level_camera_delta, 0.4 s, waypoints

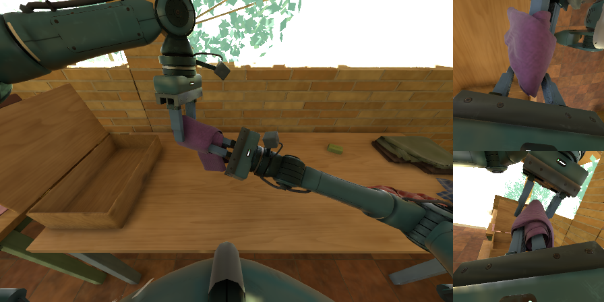R -53 208 289, -94 -25 25, 34 -48 80, 11. L -97 195 307, -4 99 -17, -25 -17 -95, 50. Base. Head 0 40. Camera 593, 0 64 77, 100 0 0

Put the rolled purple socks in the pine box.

R500500500500500500501 L516504497500500500500 B500500500
